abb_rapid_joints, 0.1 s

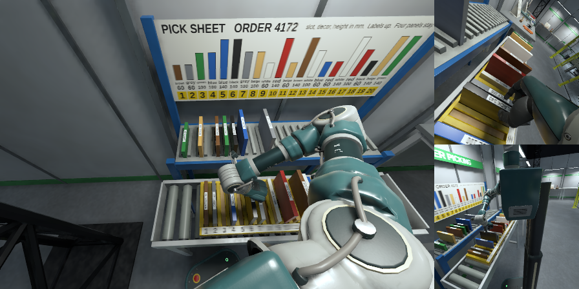R joints 66 58 -115 126 -124 101 17, 277 -278 932, 5 -4 -100, -42 -91 1, 15, tips 15 26 124, 15 68 126, 7 44 72, -10 41 65, -22 39 58. Torso joints 864. Base. Head -26 52. Camera 120 -38 1578, 55 -27 -79, -44 -90 0
MoveAbsJ [66.2,57.7,-115.3,126.2,-123.8,101.4,16.6], vmax, fine, tool0;
g_MoveTo 14.7;
Set_thumb [15.3,25.8,124.0];
Set_index [15.2,67.6,125.6];
Set_middle [6.7,43.5,72.1];
Set_ring [-9.6,40.8,64.6];
Set_little [-21.7,39.5,57.7];
Set_torso [864.0];
Set_base [0.0,0.0,0.0];
Set_head [-26.1,52.1];

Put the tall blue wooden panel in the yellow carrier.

MoveAbsJ [71.9,60.6,-112.9,127.4,-119.6,104.3,11.5], vmax, fine, tool0;
g_MoveTo 14.8;
Set_thumb [15.4,25.3,123.9];
Set_index [15.1,67.8,125.6];
Set_middle [6.7,43.5,73.6];
Set_ring [-9.6,40.8,65.5];
Set_little [-21.8,39.5,59.2];
Set_head [-25.9,52.0];
